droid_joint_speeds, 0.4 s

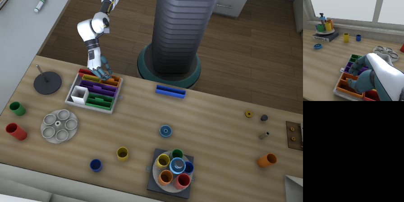R joints 23 44 77 69 -53 10, 573 -451 846, 23 53 -82, 96 -28 9, 13, tips 15 33 124, 24 61 125, 7 61 125, -10 40 66, -21 39 59. Torso joints 314. Base. Camera 1183 -360 1737, -46 10 -88, 6 99 8

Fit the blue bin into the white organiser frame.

[0.00, -0.01, 0.03, -0.03, -0.01, 0.04, 0.86, 0.000, 0.000, 0.000, 0.000, 0.000, 0.000, 0.000, 0.000, 0.000, 0.000, 0.000, 0.000, 0.000, 0.000, 0.000, 0.000, 0.000, 0.000, 0.000]
